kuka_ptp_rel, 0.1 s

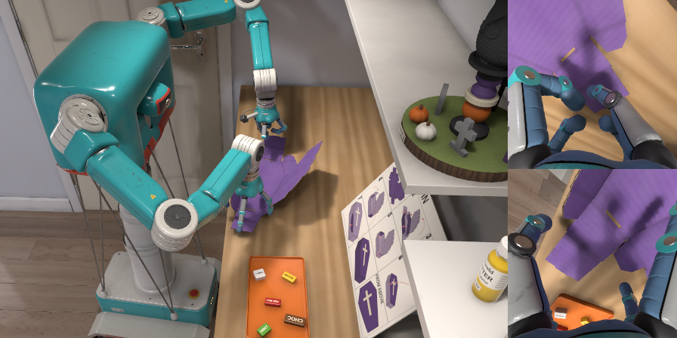R joints 56 40 -58 106 67 -96 76, 417 -158 56, 0 0 -100, 100 -10 0, 112, tips 0 -63 123, 96 0 109, 0 62 123, -96 0 108. L joints 91 49 -103 108 87 -59 73, 433 172 68, 7 -2 -100, -100 7 -7, 6, tips 0 0 123, 19 0 91, 0 -20 91, -19 0 91. Torso joints 486. Base. Camera 558 -1050 998, -10 74 -66, 99 14 1

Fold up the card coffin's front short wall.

R: PTP_REL {A1 -0.22, A2 -0.12, A3 -0.20, A4 -0.29, A5 -0.31, A6 0.31, A7 -0.19}
R: GRIP(95.7)
R: SET_thumb({thumb_x 0.0, thumb_y 1.8, thumb_z 0.0})
R: SET_middle({middle_x 0.0, middle_y -4.9, middle_z 0.0})
L: PTP_REL {A1 -0.50, A2 0.83, A3 -0.34, A4 6.74, A5 -8.56, A6 -0.19, A7 10.77}
L: GRIP(5.8)
